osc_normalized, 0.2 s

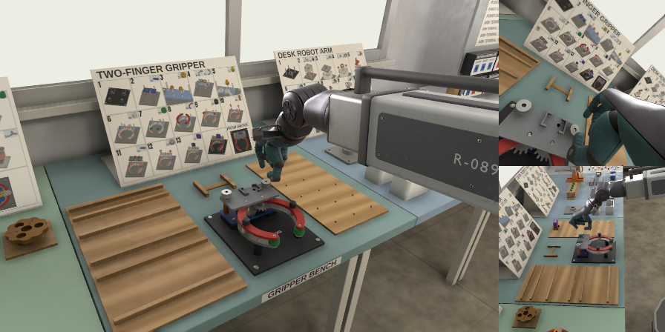R 691 -12 93, 0 0 -100, 99 -16 0, 13, tips 17 25 104, 17 71 105, 7 36 86, -8 31 78, -18 32 70. Base. Camera 83 401 510, 75 -45 -48, -49 -87 5

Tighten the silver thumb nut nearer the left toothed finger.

[0.002, 0.000, 0.083, 0.000, 0.001, 0.086, 0.71, 0.000, 0.000, 0.000, 0.000, 0.000, 0.000, 0.000, 0.000, 0.000, 0.000, 0.000, 0.000, 0.000, 0.000, 0.000, 0.000, 0.000, 0.000]
